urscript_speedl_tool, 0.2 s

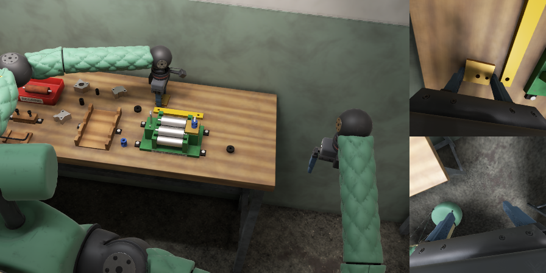R 429 993 731, 0 100 0, 97 0 -25, 110. L -105 1213 1240, 0 100 0, -20 0 -98, 58. Base. Camera 1228, 4 76 65, 100 -6 0

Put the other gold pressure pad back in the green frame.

speedl(in_tool([0.000, 0.000, 0.000, 0.00, 0.00, 0.00]), a=5) # right
rq_move(0) # right
speedl(in_tool([-0.001, 0.001, -0.020, 0.00, 0.00, 0.00]), a=5) # left
rq_move(144) # left
set_base([0.000, 0.000, 0.00])
